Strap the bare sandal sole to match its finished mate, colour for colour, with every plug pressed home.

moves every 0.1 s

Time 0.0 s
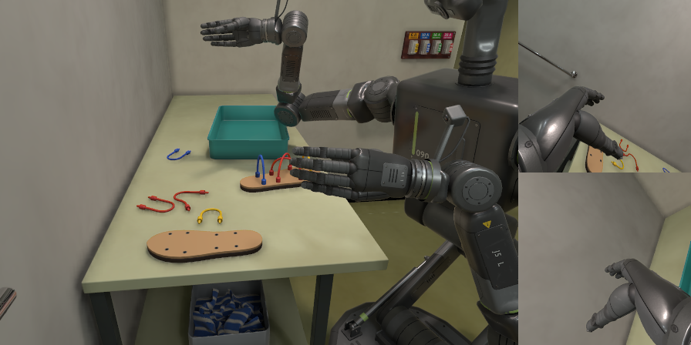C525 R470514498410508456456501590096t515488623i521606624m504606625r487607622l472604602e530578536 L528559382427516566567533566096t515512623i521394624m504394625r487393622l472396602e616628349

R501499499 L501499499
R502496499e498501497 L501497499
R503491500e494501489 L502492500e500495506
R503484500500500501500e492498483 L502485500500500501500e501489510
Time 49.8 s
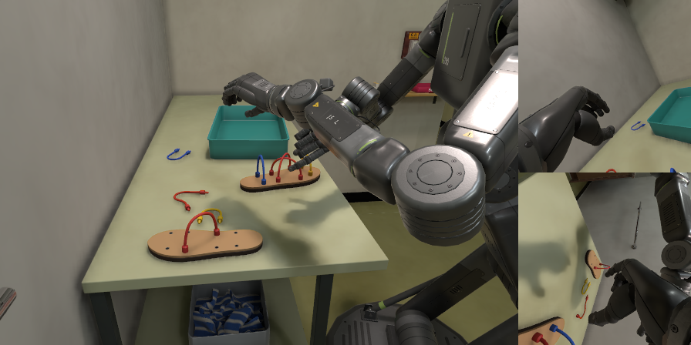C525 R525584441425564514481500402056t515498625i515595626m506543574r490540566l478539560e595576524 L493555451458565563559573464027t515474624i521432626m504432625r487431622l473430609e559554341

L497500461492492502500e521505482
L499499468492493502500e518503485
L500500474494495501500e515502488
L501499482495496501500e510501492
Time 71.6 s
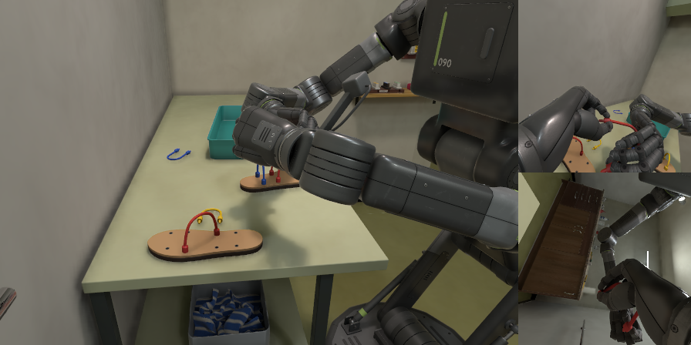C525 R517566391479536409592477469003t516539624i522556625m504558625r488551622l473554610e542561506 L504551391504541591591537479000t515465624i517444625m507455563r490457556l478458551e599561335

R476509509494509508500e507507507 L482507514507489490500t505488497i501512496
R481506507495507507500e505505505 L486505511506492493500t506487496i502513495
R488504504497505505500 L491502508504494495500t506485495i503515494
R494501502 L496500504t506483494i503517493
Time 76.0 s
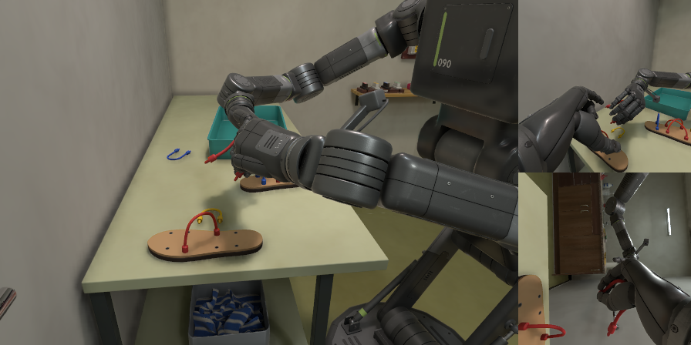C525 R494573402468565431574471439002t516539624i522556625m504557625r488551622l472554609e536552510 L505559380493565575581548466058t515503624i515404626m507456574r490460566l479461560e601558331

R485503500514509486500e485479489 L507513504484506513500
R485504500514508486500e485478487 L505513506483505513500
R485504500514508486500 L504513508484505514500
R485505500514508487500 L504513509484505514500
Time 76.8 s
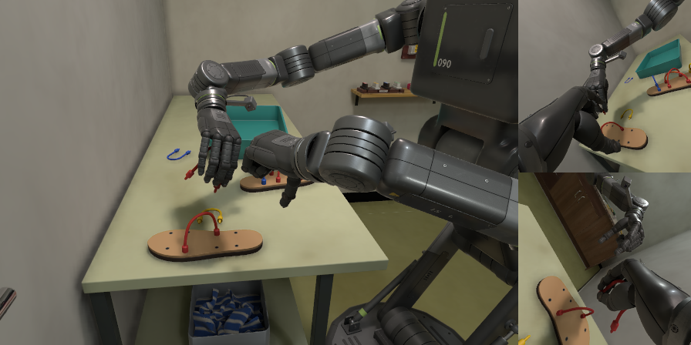C525 R483579401487593466548476416002t516539624i522556625m504557625r488551622l472554609e527538495 L507570385475586544557550434058t515503624i515404626m507456574r490460566l479461560e604560331

R494505487513508487500 L504513509484505513500
R495505485513508487500 L504514510484505513500
R496507486512508488500 L504514509484505513500
R498508488510506491500 L504515509484505513500
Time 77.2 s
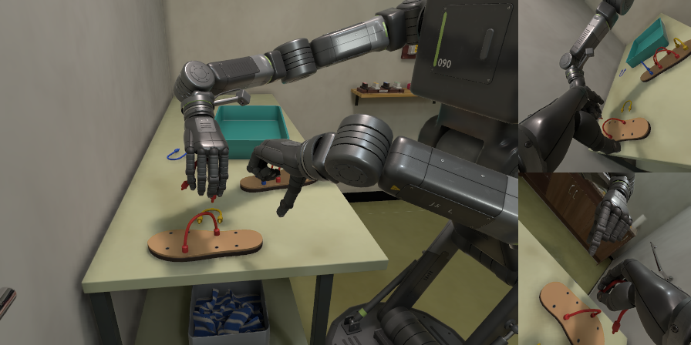C525 R481582396500598483536484408002t516539624i522556625m504557625r488551622l472554609e525532480 L507576387462589527544543421058t515503624i515404626m507456574r490460566l479461560e605561331

R499508492507504494500 L504514510483506514500
R500507496504502497500 L503515512483506513500
R500505499 L501514513484505513500
R501502501501501500500 L500515516484505513500
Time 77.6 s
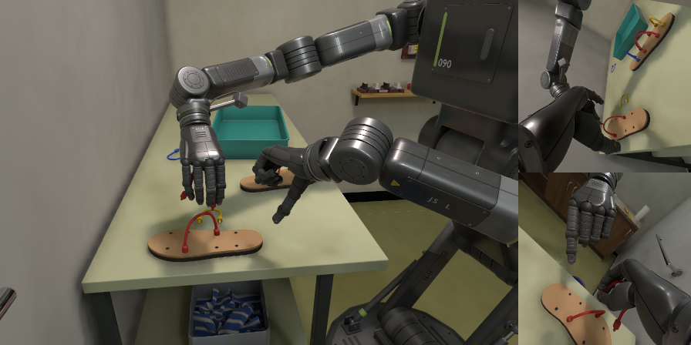C525 R481585394504599488533487406002t516539624i522556625m504557625r488551622l472554609e527531471 L507582390448585511532531410058t515503624i515404626m507456574r490460566l479461560e607562331

L498515518484505513500
L497515520484505513500
L496515520484505514500
L497516521484505514500
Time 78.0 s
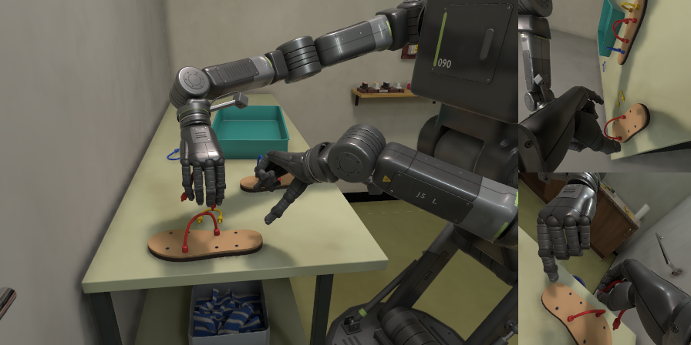C525 R481585394504599488532487406002t516539624i522556625m504557625r488551622l472554609e527531471 L505588397434575497521515403058t515503624i515404626m507456574r490460566l479461560e606565335

R501499501 L497517519485505513500
L497521516487504510500
L498524512490503508500
L499526508494502505500
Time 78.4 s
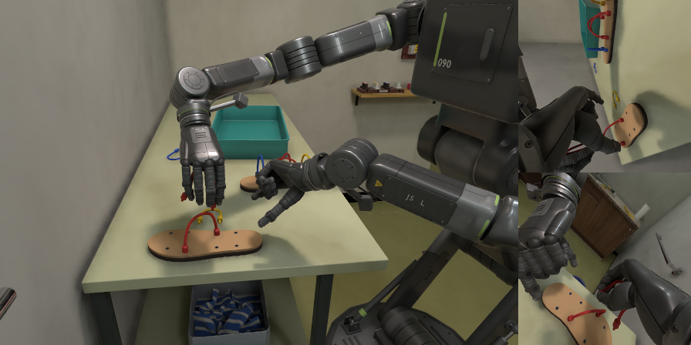C525 R481585395504599488532487406002t516539624i522556625m504557625r488551622l472554609e527531471 L504596402425565490515502401058t515503624i515404626m507456574r490460566l479461560e605569340

L500524504497501503500
L500518501
L501511501
hold
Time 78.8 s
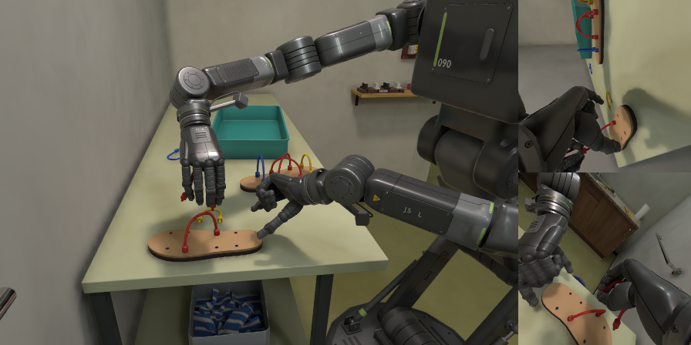C525 R481585394504599488532487406002t516539624i522556625m504557625r488551622l472554609e527531471 L503603403424564489515500401058t515503624i515404626m507456574r490460566l479461560e606571342

L501501501
hold
hold
Rt499511496i499493497r501504500l500504500
Rl499505501
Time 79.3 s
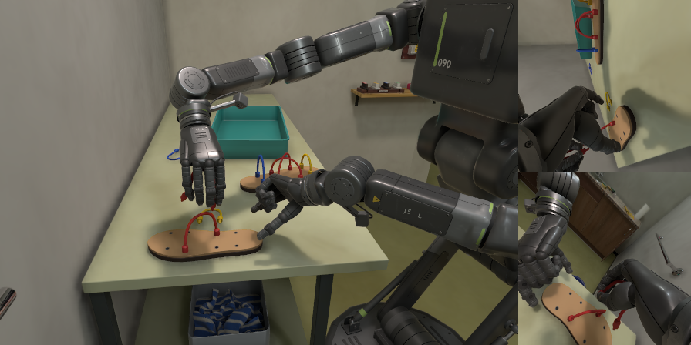C525 R481585394504599488532487406002t516539624i522556625m504557625r488551622l472554609e527531471 L503603403424564489515501401058t515503624i515404626m507456574r490460566l479461560e606571342

Rr501504500l498507502
Rr501509503l499508501
Rl499508501
Rr500509502l499508501
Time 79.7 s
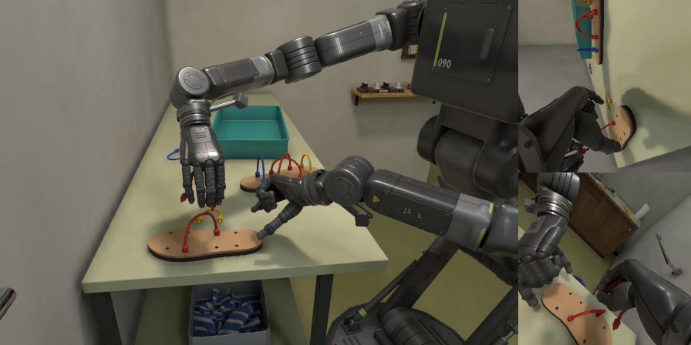C525 R481585394504599488532487406003t515539624i521555625m504557625r489560624l471563611e527531471 L503603403424564489515501401058t515503624i515404626m507456574r490460566l479461560e606571342

Rr499509502l500508500
Rr499509502l500508500
Ri499494498r499509501l500508500
Rt500512496r499509501l501508499
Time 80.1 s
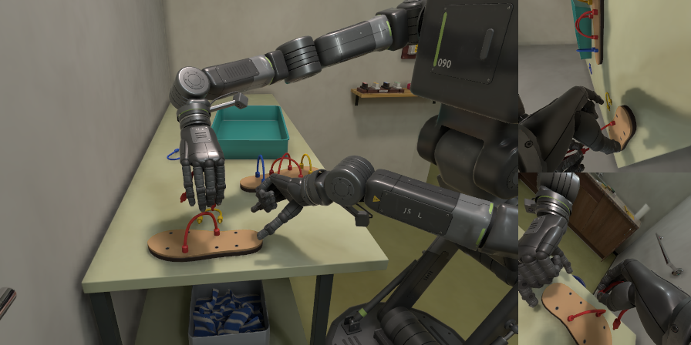C525 R481585394504599488532487406003t515539624i521555625m504557625r488573626l470575612e527531471 L503603403424564489515501401058t515503624i515404626m507456574r490460566l479461560e606571342

Rm501493496r499509501l501508499
Rr500509500l501508498
hold
Rr501504499l502508498
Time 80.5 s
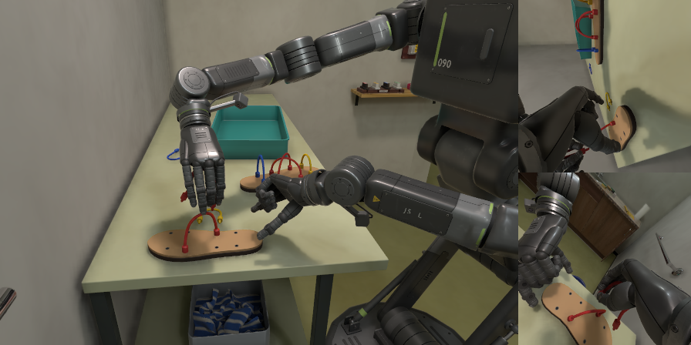C525 R481585394504599488532487406003t515538624i521555625m504557625r488584627l472585610e527531471 L503603403424564489515501401058t515503624i515404626m507456574r490460566l479461560e606571342

Rr500509499l502508498
Rr499509499l500508498
Rr498509499l498503499
Rr499509499l497502499
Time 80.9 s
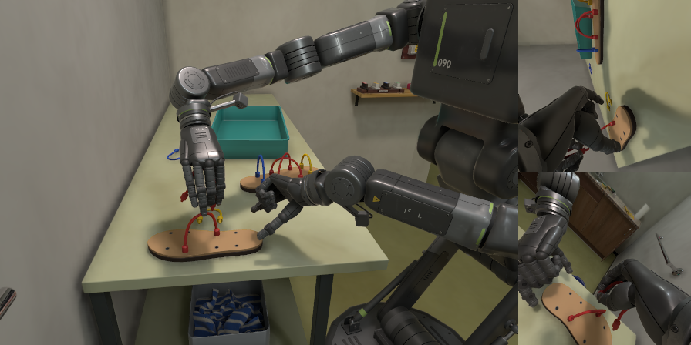C525 R481585394504599488532487406003t515538624i521555625m504557625r487594626l472594607e527531471 L503603403424564489515501401058t515503624i515404626m507456574r490460566l479461560e606571342

Rr499509498l498503499
Rr499509498l499503499
Rr499509498l499503499
Rr499509497l499503499
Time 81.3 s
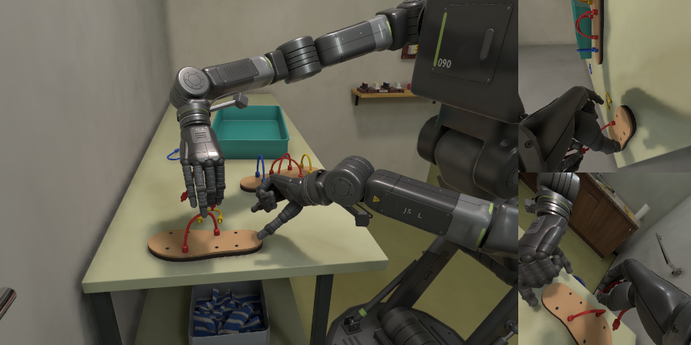C525 R481585394504599488532487406003t515538625i521555625m504557625r486606623l471595607e527531471 L503603403424564489515501401058t515503624i515404626m507456574r490460566l479461560e606571342

Rr500509497
hold
hold
R501499500501501502500 L500500500
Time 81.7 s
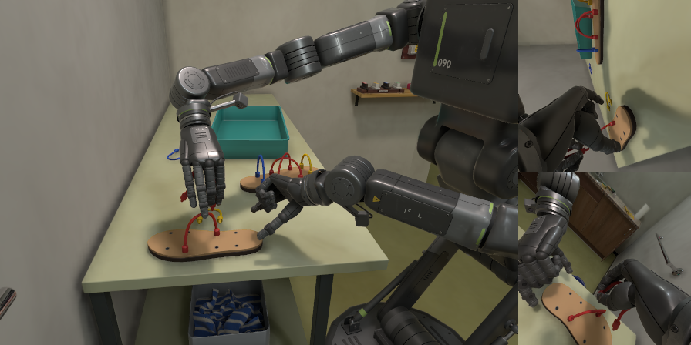C525 R481585394504599488532487406003t515538625i521555625m504557625r486614620l470597606e527531471 L503603403424564489515501401058t515503624i515404626m507456574r490460566l479461560e606571342

R502500500502504503500 L499502500
R503501499505507506500 L498506500
R505503499506510508500 L497509500
R505503498507511510500e495495521 L495512500
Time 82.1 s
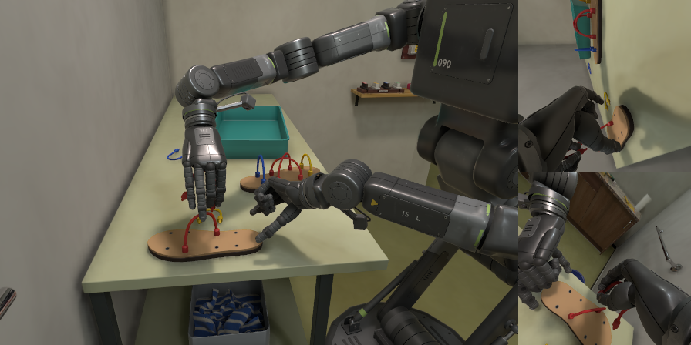C525 R481585394498600492527493404003t515538625i521555625m504557625r486615620l470597606e526531476 L503605403424564489515501401058t515503624i515404626m507456574r490460566l479461560e606571342

R505506498506511510500 L494514499
R504509498505508507500 L493514499
R504513499503505504500 L494513499
R502515500 L495511500
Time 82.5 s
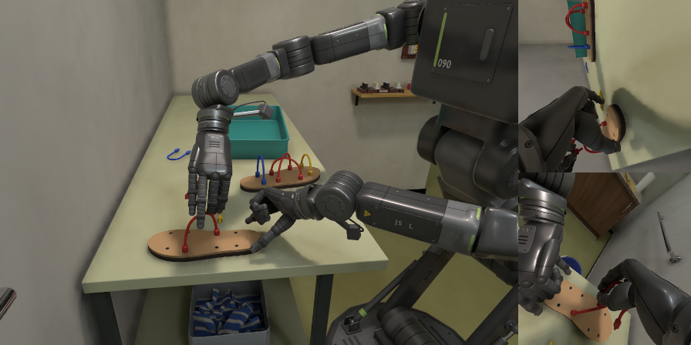C525 R482589394486599501514503401003t515538625i521555625m504557625r486615620l470597606e525530480 L500611402424564489515501401058t515503624i515404626m507456574r490460566l479461560e604571344

R501517501 L496509500
R500517502498500498500 L497506500
R500516501495500496500 L499504500
R500515502493500493500
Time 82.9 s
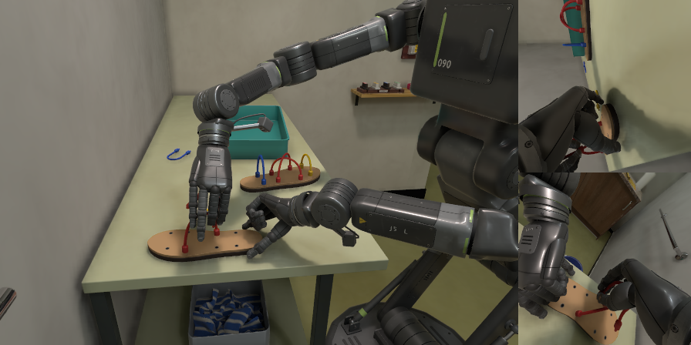C525 R482595394488599500513502401003t515538625i521555625m504557625r486615620l470597606e526535479 L498614402424564489515501401058t515503624i515404626m507456574r490460566l479461560e603571345

R500514502491500491500
R499511503490500490500
R499508502489500489500
R500505502491500491500
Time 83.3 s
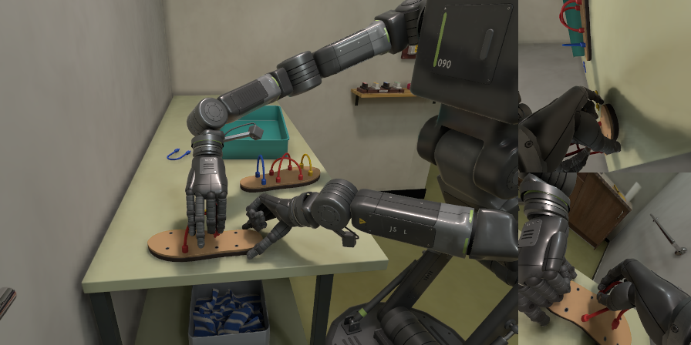C525 R482601394501599487513487402003t515538625i521555625m504557625r486615620l470597606e529540477 L498614402424564489515501401058t515503624i515404626m507456574r490460566l479461560e603571345

R501503502493500494500
R501500501496500497500
hold
hold
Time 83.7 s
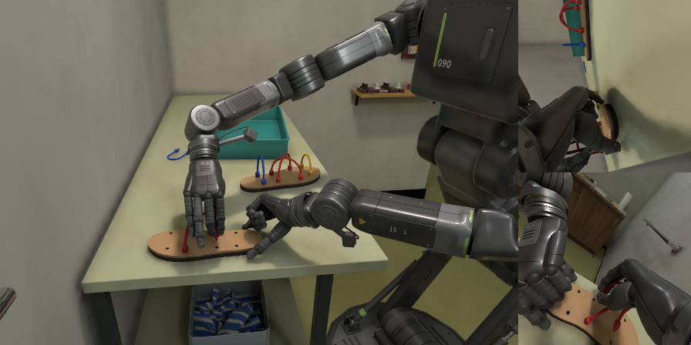C525 R482602394508598480512480403003t515538625i521555625m504557625r486615620l470597606e530542475 L498614402424564489515501401058t515503624i515404626m507456574r490460566l479461560e603571345

hold
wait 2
L500499501
R500498501
hold
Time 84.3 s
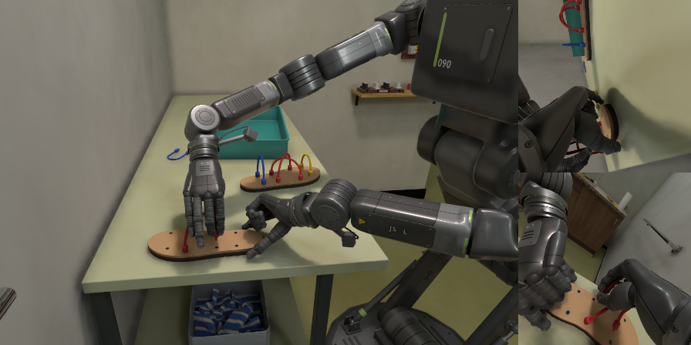C525 R482602394507598481512480403003t515538625i521555625m504557625r486615620l470597606e530542474 L498614402424564489515501401058t515503624i515404626m507456574r490460566l479461560e603571345

L501499500
hold
hold
R501499501 L501499500499500500500t500495500i500504500
R501500501
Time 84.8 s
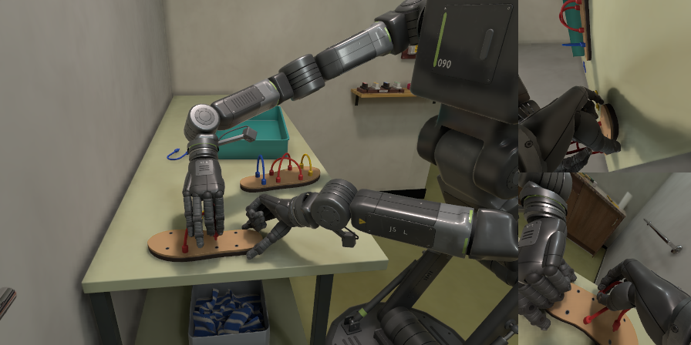C525 R482602394507598481512480403003t515538625i521555625m504557625r486615620l470597606e530542474 L498614402424564489515500401056t515501624i515405626m507456574r490460566l479461560e603571345

R501501501500500499500 L501499501t500496500
R501502500 L501500501t500496500i500503500
R501503500500500499500 Lt500496500i500503500
R501503500500500499500 L501501500t500496500i500503500
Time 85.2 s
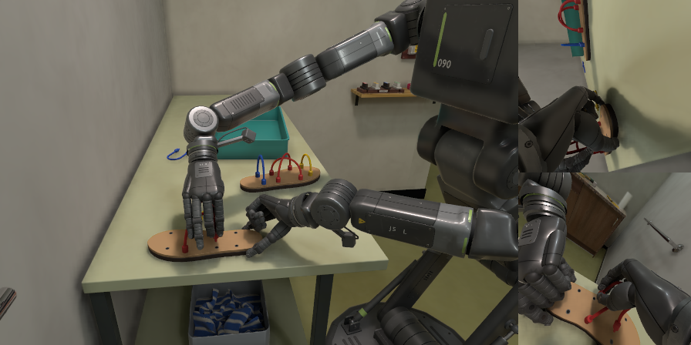C525 R482603394509598481511480403003t515538625i521555625m504557625r486615620l470597606e530542472 L498615402424564489515500401047t515495624i515410626m507456574r490460566l479461560e603571345

R501503501 Lt500496500i500503500
R501503501500500499500 Lt500496500i500503500
R501502501500500499500 L501500501t500496500i500503500
R501501500 Lt500501500i500499500
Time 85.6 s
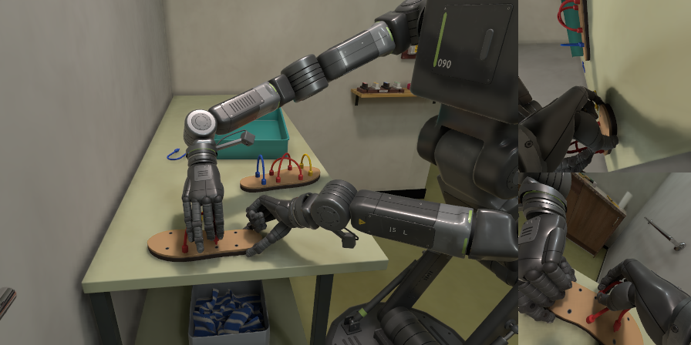C525 R482605394510598481511480403003t515538625i521555625m504557625r486615620l470597606e531542469 L498615402424564489515500401042t515492624i515413626m507456574r490460566l479461560e603571345

Lt501494500i501506500r500500499l500500499
Lt501486499i501514499m500500497r500500497l500500497
Lt502479498i502520499l501500497
Lm500500497r500500497
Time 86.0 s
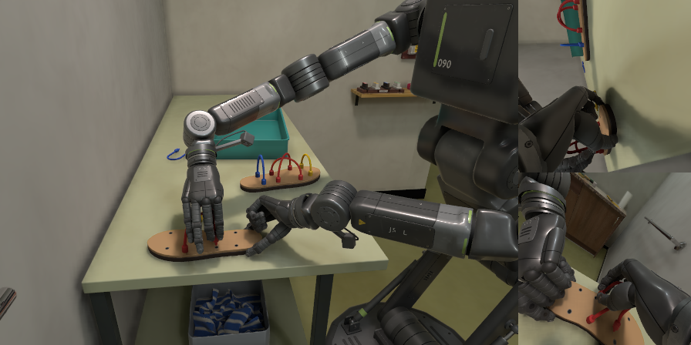C525 R482605394510598481511480403003t515538625i521555625m504557625r486615620l470597606e531541468 L498615402424564489515500401039t515490624i515415626m507456571r490460563l479461557e603571345

Lt502478497i502521498m500500497r500500497l501499498
Lt501479497m500500497r500500497l500500498
R501500501 Lm500500497r500500497l500500498
R502501501 Lm500500497r500500497l500500498
R502502501
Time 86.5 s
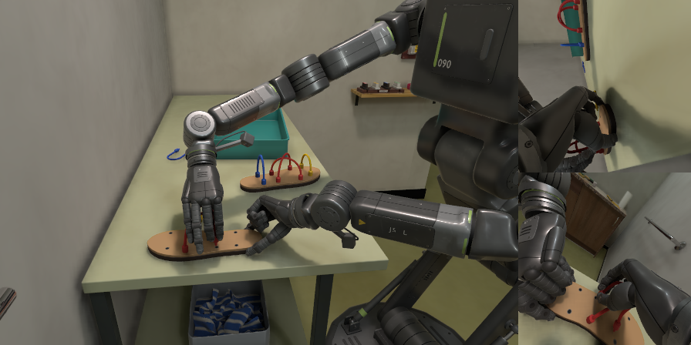C525 R482605394510598481511480403003t515538625i521555625m504557625r486615620l470597606e531541468 L498615402424564489515500401037t515488624i515415626m507456567r490460559l479460554e603571345

R502503502 Lm500500497r500499498l500499498
R501503501 L501499500500500500500
R501503501
Lm500499498r499499499l500499499
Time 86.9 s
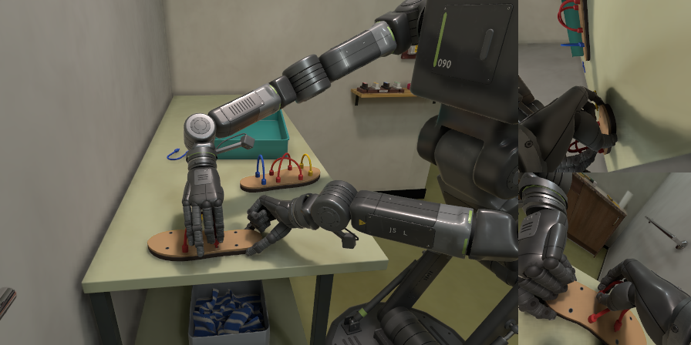C525 R482607394510598481511480403003t515538625i521555625m504557625r486615620l470597606e532541466 L498615402424564489515500401037t515488624i515415626m507456564r491459557l479459552e603571345

hold
R502500501
Lr500499499
hold
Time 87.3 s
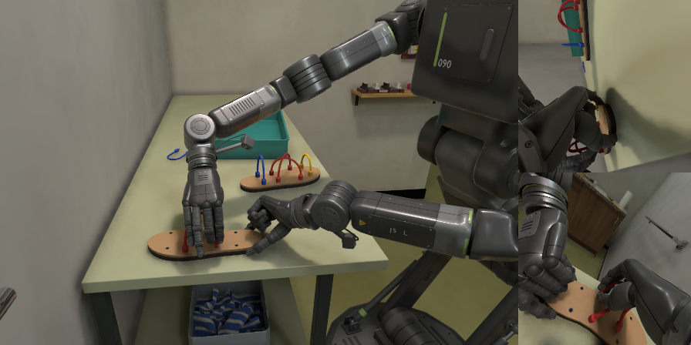C525 R482607394510598481511480403003t515538625i521555625m504557625r486615620l470597606e532541466 L498615402424564489515500401038t515488624i515415626m507455562r490458557l478459551e603571345

hold
R501500502
R502501502
R502503502
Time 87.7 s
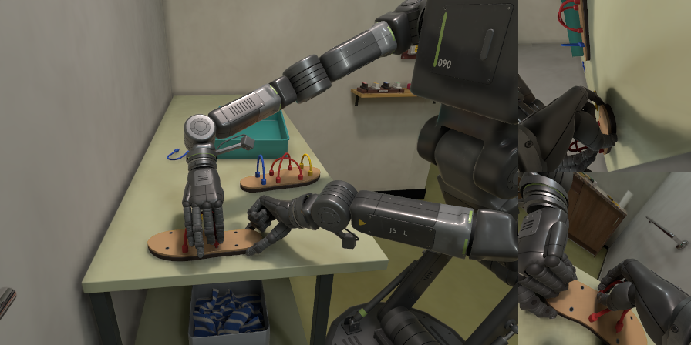C525 R482607394510598481511480403003t515538625i521555625m504557625r486615620l470597606e532541466 L498615402424564489515500401038t515488624i515415626m507455562r490458556l478459551e603571345

R502506503
R502508503e504497483
R503509503501500500500e505495478
R504509502e504496482
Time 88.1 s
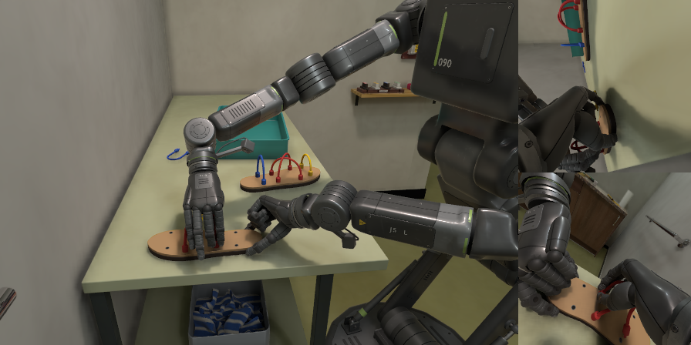C525 R482609395510598481511480403003t515538624i521555625m504557625r486615620l470597606e533540462 L498615402424564489515500401038t515488624i515415626m507455562r490458556l478459551e603571345

R504508503
hold
R503506504500500499500 L500499501
hold
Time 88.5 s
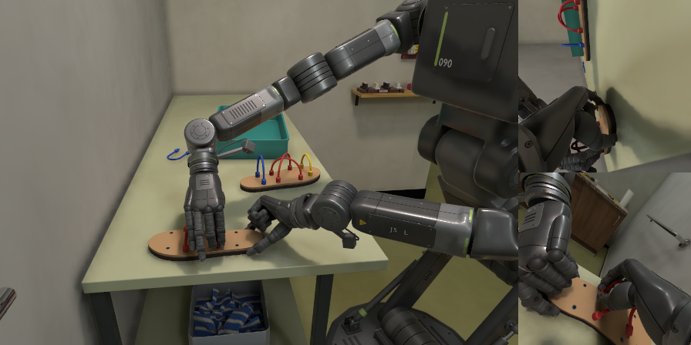C525 R482610395510598481511480403003t515539624i521555625m504557624r486615620l470597606e534540461 L498615402424564489515500401038t515488624i515415626m507455562r490458556l478459551e603571345

Rr499508496l499503499
hold
R502505502t500491500i500509500m500507501r502451504l503470504
Rt500484500i500514500m500513501r502454506l502475504e500505509
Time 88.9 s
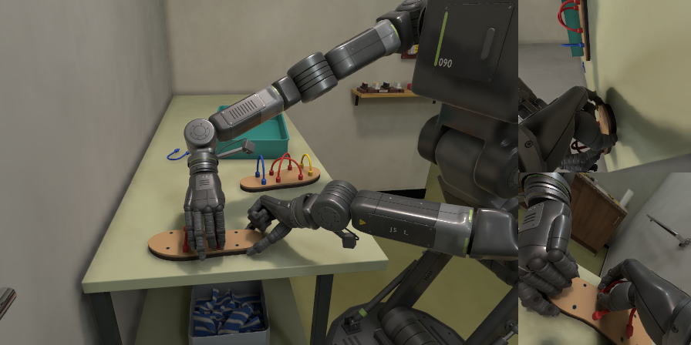C525 R482610395510598481511480403008t515537624i521559625m504560625r486590625l471581610e534540460 L498615402424564489515500401038t515488624i516415626m507455562r490458556l478459551e603571345

R503503502t500482500i499516500m500513501l502482501e498508514 Lt502480497r500499500
R502502504t500482500i500508500m500507500r501489498l501495499e498506514
R502500505t500483501i500501500m499500500r501493498e499504509
R501498505t500485501i500497500m500498500e498503510
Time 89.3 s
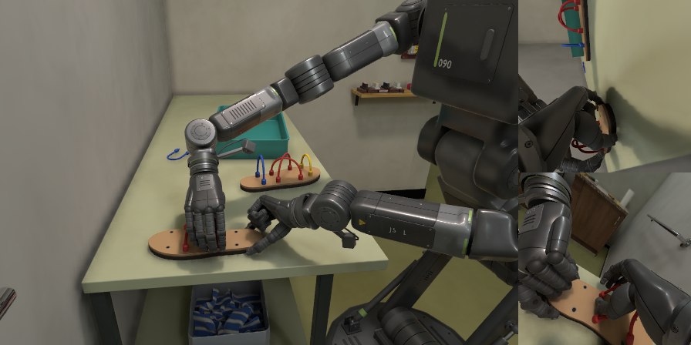C525 R483610394511598482511480403029t515526622i521570625m504569625r488569622l473571609e533541463 L498615402424564489514500401038t515487624i516415626m507455562r490457556l478459551e603571345

R501493504t500487502m500498500r500498499e496503516
R500486504e495500521
R500476504e492498526
R501465503t498498501e490493528 Lt505482498i500521498
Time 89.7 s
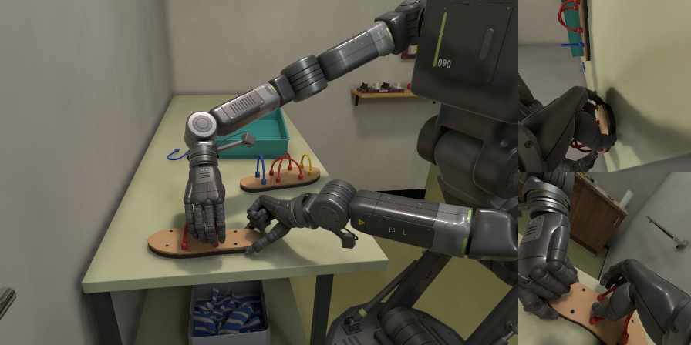C525 R483604395511598482511480403037t516516624i521568625m504568625r487568622l473571609e531542471 L498615402424564489514500401037t514487624i516414626m507455562r490457556l478459551e602571345

R501459502t498501501
R501458501t499506500
R501466500t500508499
R502476500t500507499
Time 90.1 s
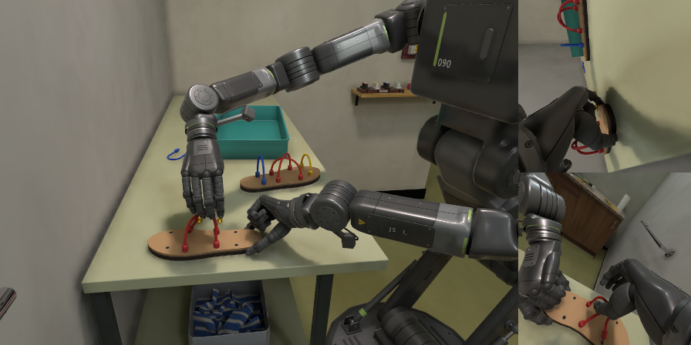C525 R483590395511598481511480403031t515522624i521568625m504568625r487568622l473571609e527538479 L498615402424564489514500401038t515488624i515415626m507455562r490457556l478459551e603571345

R502485500t500505500
hold
hold
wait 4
R501499499
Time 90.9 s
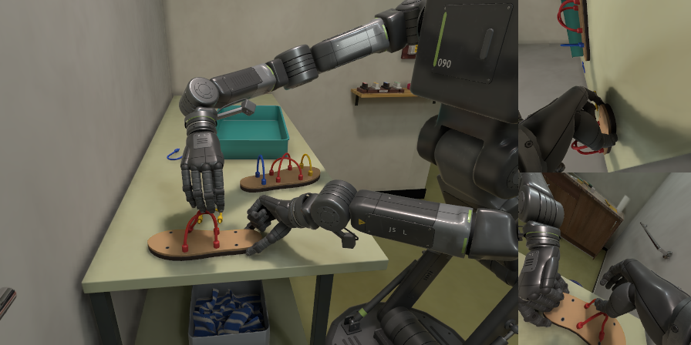C525 R483588395511598481511480403027t515526625i521568625m504568625r487568622l473571609e527536480 L498615402424564489514500401038t515488624i515415626m507455562r490457556l478459551e603571345

hold
hold
hold
R500499502500502501500
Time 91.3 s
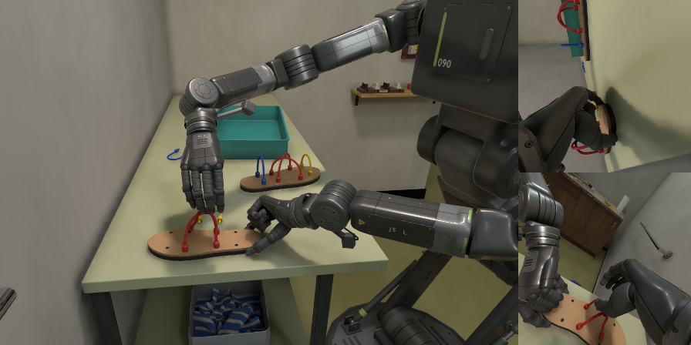C525 R483588395511598481511480403027t515526625i521568625m504568625r487568622l473571609e527536480 L498615402424564489514500401038t515488624i515415626m507455562r490457556l478459551e603571345

R499499503501505502500
R496499505502509503500
R492499507503512505500
R489498509503516506500 Lt502481498i502521498
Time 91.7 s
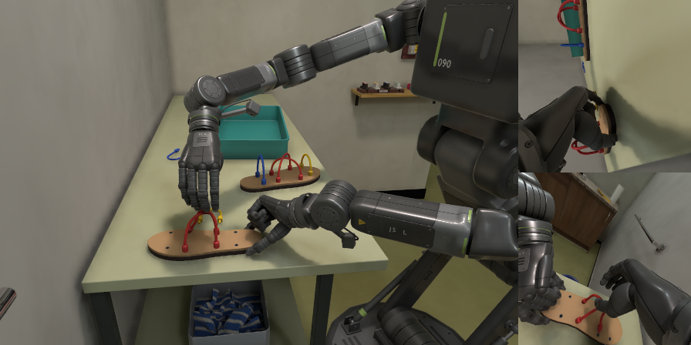C525 R480588397504599483500483401027t515526625i521568625m504568625r487568622l473571609e526536485 L498615402424564489514500401038t515488624i515415626m507455562r490457556l478459551e603571345

R488498510503518507500
R488498510503519508500e496488522
R488498509504519508500
R487497509504519508500
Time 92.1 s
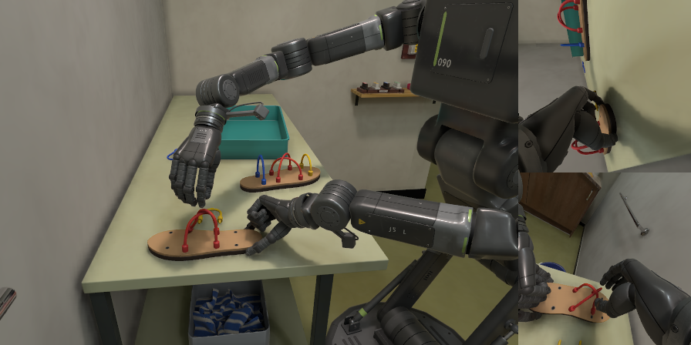C525 R474588401491599489477487404027t515526625i521568625m504568625r487568622l473571609e525532493 L498615402424564489515500401038t515488625i515415626m507455562r490457556l478459551e603571345

R488498509504520507500
R487499510503520507500
R488498509503519507500
R487499509503519507500
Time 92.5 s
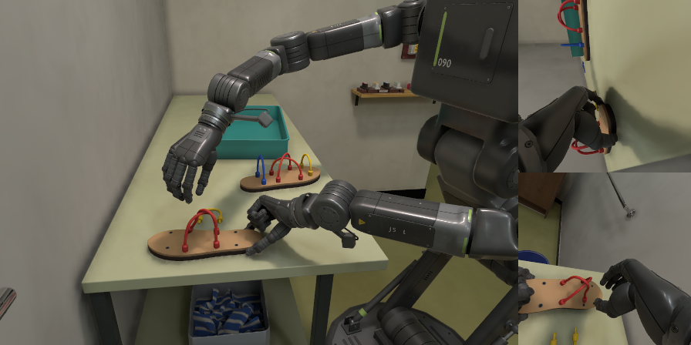C525 R469588404481598496457488411027t515526625i521568625m504568625r487568622l473571609e524528496 L498615402424564489515500401038t515488625i515415626m507455562r490457556l478459551e603571345

R487500508504519507500
R489505506503516507500
R492511505502513506500
R496519504502508504500e502510492
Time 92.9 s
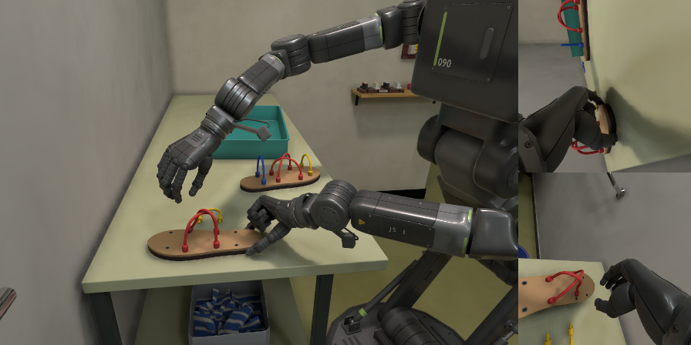C525 R464591407472596505439486422027t515526625i521568625m504568625r487568622l473571609e524530494 L498615402424564489515500401038t515488625i515415626m507455562r490457556l478459551e603571345

R498526502501505502500
R500529500
R503529498
R506524496
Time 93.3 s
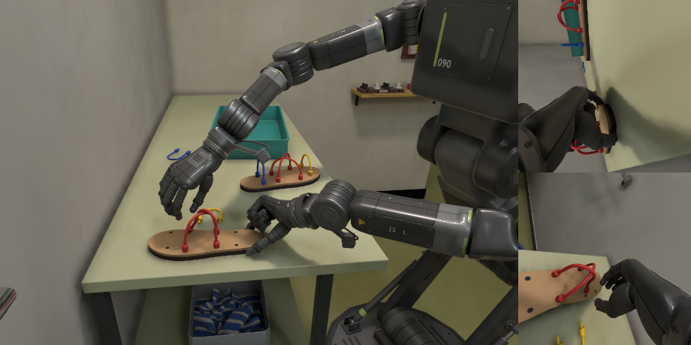C525 R464602407472596507437486424027t515526625i521568625m504568625r487568622l473571609e526536491 L498615402424564489515500401038t515488625i515415626m507455562r490457556l478459551e603571345

R508519495
R508513494
R507509494
R506506496
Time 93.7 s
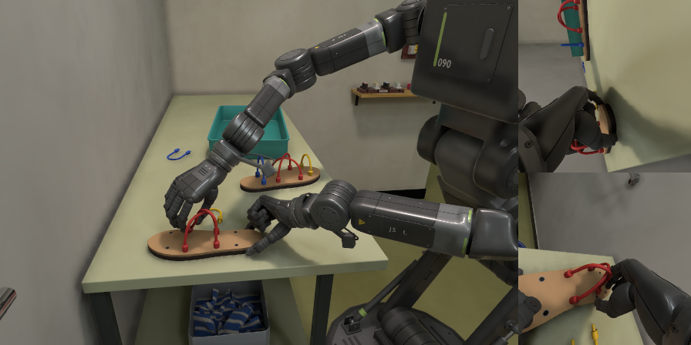C525 R466607405471596506437486424027t515526625i521568625m504568625r487568622l473571609e527540489 L498615402424564489515500401038t515488625i515415626m507455562r490457556l478459551e603571345

R505503497
hold
hold
hold
R500500500t500503500i500499500m500497500r500497500l500497500
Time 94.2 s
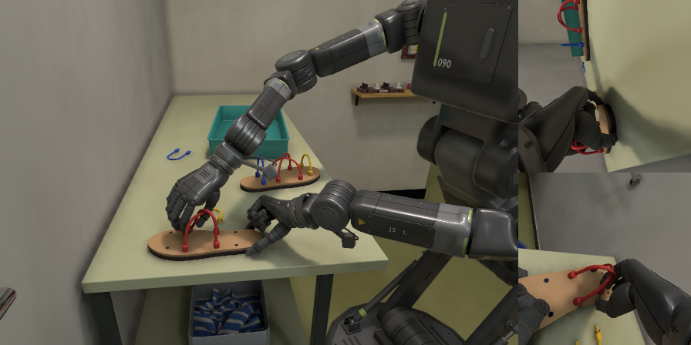C525 R467608404471596506437486424027t515526625i521568625m504568625r487568622l473570609e528541488 L498615402424564489515500401038t515488625i515415626m507455562r490457556l478459551e603571345

R500501500t500505500i500497500m500495500r500495500l500495500
R500502500t500505500i500497500m500495500r500495500l500495500
R500502500t500505500i500497500m500495500r500495500l500495500
Rt500505500i500496500m500495500r500495500l500495500
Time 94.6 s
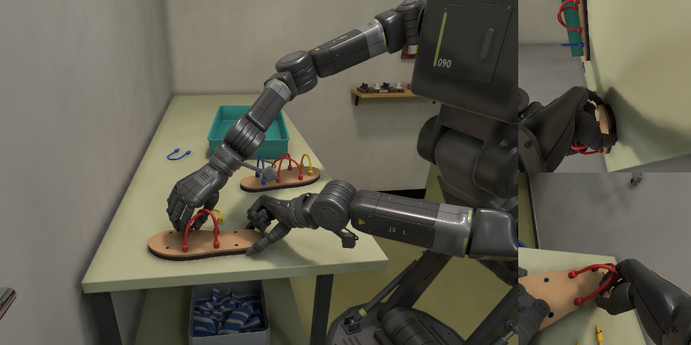C525 R467609404471596507437486424016t515532625i521564625m504561625r487562622l473564609e528541488 L498615402424564489515500401038t515488625i515415626m507455562r490457556l478459551e603571345

Rt500505500m500495500r500495500l500495500
Rt500505500i500496500m500495500r500495500l500495500
Rt500505500i500496501m500495500r500495500l500495500
Rt500503500m500500499r500495500l500495500
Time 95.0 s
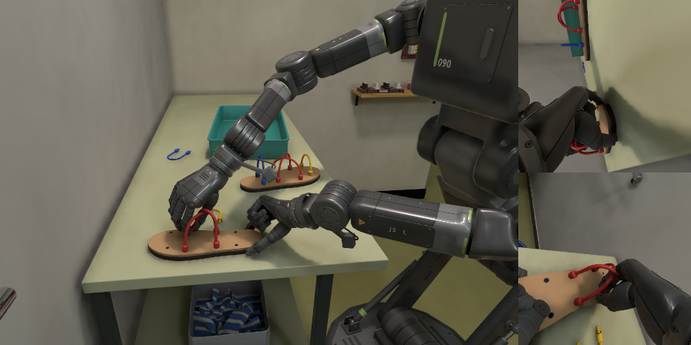C525 R467609404471596506437486424008t515536625i521560626m504557626r487556622l473558609e528541488 L498615402424564489515500401038t515488625i515415626m507455562r490457556l478459551e603571345

Rt500500499i500494500r500495500l500495500
Rt500507498i500496499m500497499
Rt501516495i500492497m500494499
Rt502518494
